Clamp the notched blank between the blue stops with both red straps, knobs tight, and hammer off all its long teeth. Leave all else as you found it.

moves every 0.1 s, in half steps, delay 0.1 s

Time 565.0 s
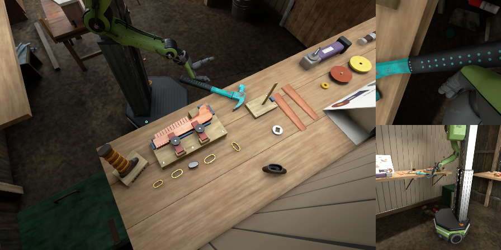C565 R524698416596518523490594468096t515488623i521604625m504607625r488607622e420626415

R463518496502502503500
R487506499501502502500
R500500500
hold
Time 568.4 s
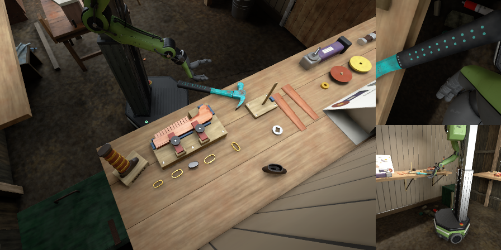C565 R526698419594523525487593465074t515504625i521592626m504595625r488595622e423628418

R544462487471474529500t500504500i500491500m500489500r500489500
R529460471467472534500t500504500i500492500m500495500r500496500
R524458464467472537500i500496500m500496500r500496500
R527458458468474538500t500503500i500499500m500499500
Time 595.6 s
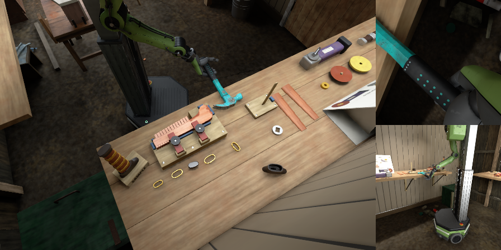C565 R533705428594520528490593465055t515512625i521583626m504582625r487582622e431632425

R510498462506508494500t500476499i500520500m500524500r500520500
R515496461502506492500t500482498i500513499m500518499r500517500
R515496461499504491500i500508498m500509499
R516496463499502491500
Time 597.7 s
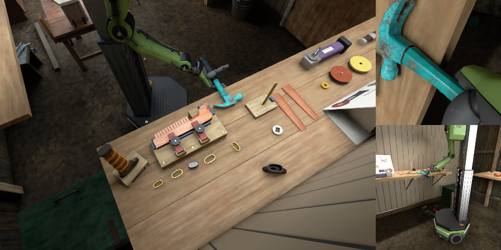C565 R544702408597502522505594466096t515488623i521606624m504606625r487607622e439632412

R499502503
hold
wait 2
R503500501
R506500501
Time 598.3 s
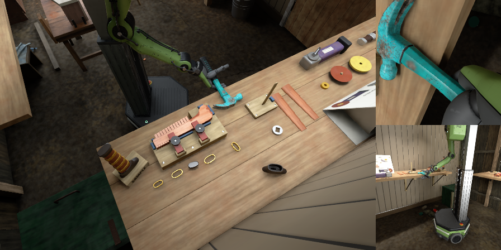C565 R544702408597503522505594466096t515488623i521606624m504606625r487607622e440633412

R506500501
hold
hold
hold
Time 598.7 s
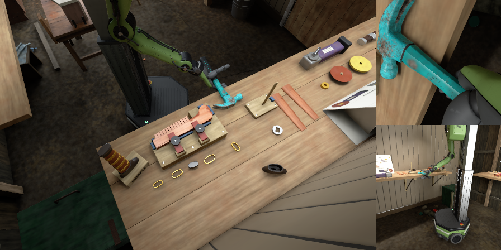C565 R545702408597503522505594466096t515488623i521606624m504606625r487607622e440633412

Rt505503501i500502500m500501500
Rt533523502i502512495m500509499r500503499
Rt556554489i503524486m501522495r499512496
Rt552579469i505529479m501532489r497527486
Rt514587454i504526477m501530485r496531480
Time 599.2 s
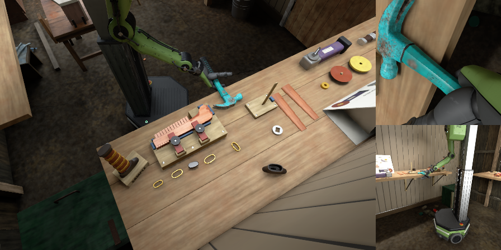C565 R545702408597503522505594466075t573539613i524628612m504629620r486621617e440633412

Rt486563463i503515485m500523483r497519486
Rm500512489r498509492
Rt484520491i500498501m500504496
Rt482514498i499457520m500481514r500492507
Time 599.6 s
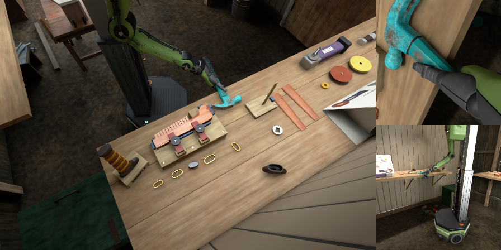C565 R547700408597502524507593464052t581579585i526641600m504651604r483641602e441633412

Rt476506508i496414503m500423519r503445521
Rt465495514i497409462m501395482r506404496
Rt459490512i500434448m501420444r506414453
Rt468494504i499441446m501467447r499455442
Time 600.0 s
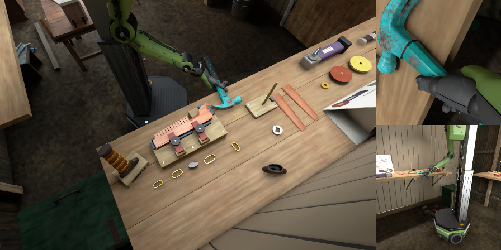C565 R546703407597504523504594465000t550572601i521544588m505543592r489545598e441633412

Rt484494500i500498475m500496476r501492462
Rt495497500i499501491m500500492r501500487
Ri499502492m500501492r501501490
Rt500499500i499503492m500502492r501502489
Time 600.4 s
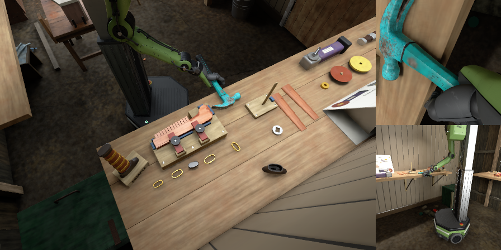C565 R545702408598503522505594466000t534566602i521540568m505537571r489535569e440633412

R503496501500500500500t501499500i500503492m500503492r501503489
R498496501t499500500i500504492m500504491r501503488
Rt499500500r501504487
R501496497i500505492m500505491r501505487
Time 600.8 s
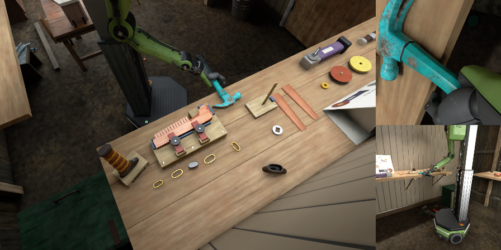C565 R545702409598503522505594467000t535565602i520539566m505536569r490534568e440633413

R502486499i500506492m500506491r501506486
R500474500r501506485
R497462502m500507490r501507485
R497450502497498499500i500507492m500508490
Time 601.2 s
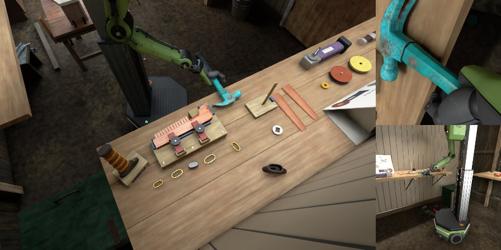C565 R545699409598503522505595468000t535565602i520540566m506536568r490534567e438632413

R498438504497498499500r501507485
R498432504498498501500i500508491
R499438503r500507484
R501452502
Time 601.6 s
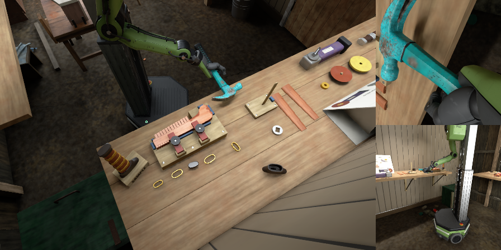C565 R543685412597503522504595469000t535565602i520540566m506536568r491534567e429629411

R503472501497498499500
Rr501507483
Ri500508492m499508491
hold
Rr501507483
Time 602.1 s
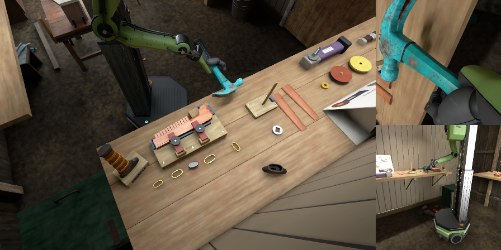C565 R543682412597502523505595469000t535565602i520540565m505536568r491533566e428629410

Rr501507482
R507498493
R508498490
R508498490r501507481
hold
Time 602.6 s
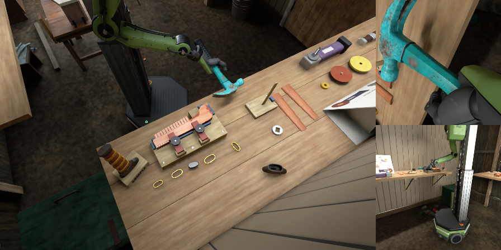C565 R543682412597502523505595469000t535565602i520540565m505536568r491533566e428629410

hold
hold
R516484492486494507500
R531466489473486513500
R542442486459478521500r500507481
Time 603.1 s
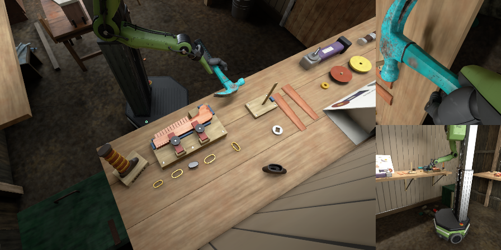C565 R546679411596508526503592461000t535565602i520540565m505536568r491533566e430629409

R542428484449472527500
R538418481445470532500r500507480
R533418478445468532500
R530416473445466532500m499509492
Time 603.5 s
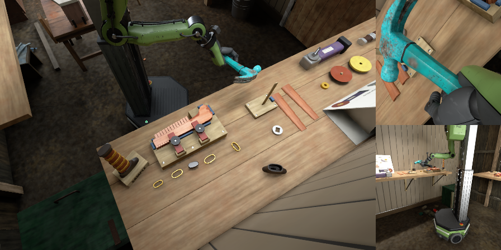C565 R553666410584539537496573432000t535565602i520540565m505536568r490532566e440631404

R530412465445464532500
R533408459445464530500r501507481
R536408454446460524500m500509492
R541408453446458517500
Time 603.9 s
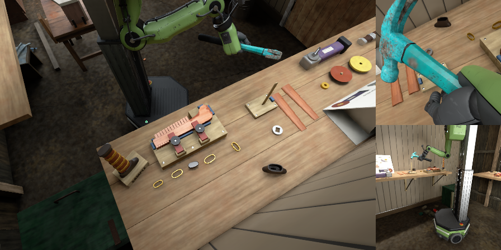C565 R559650404563569536505542410000t535565602i520540565m505536568r491532566e458630398

R544404451446456512500i499508492
R550392452447456507500
R555382453447458504500
R556374455451464499500
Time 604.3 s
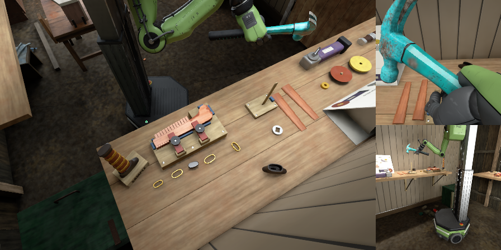C565 R569630394547585525533509406000t535565602i520540565m506536568r491532566e476625390

R553370457454470497500i500508492
R546368461461476495500
R539374464465480495500
R527396472474486493500
